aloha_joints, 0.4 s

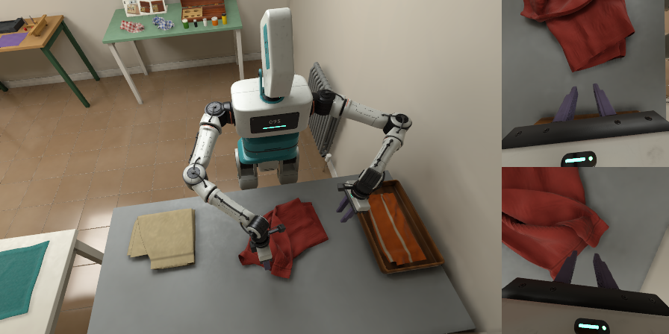R joints 83 22 -92 70 79 -72 -46, 612 -108 84, 22 8 -97, 97 9 23, 40. L joints 87 59 -89 104 91 -77 -44, 475 250 133, 9 -17 -98, -100 -2 -9, 39. Torso joints 383. Base. Camera 869 -157 1143, -58 4 -82, 12 99 -4
[1.512, 1.022, -1.562, 1.822, 1.587, -1.352, -0.770, 0.30, 1.451, 0.380, -1.608, 1.219, 1.375, -1.252, -0.794, 0.32, 0.383, 0.000, 0.000, 0.000]

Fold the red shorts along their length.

[1.512, 1.022, -1.562, 1.822, 1.586, -1.353, -0.770, 0.30, 1.431, 0.479, -1.572, 1.273, 1.413, -1.304, -0.567, 0.34, 0.383, 0.000, 0.000, 0.000]
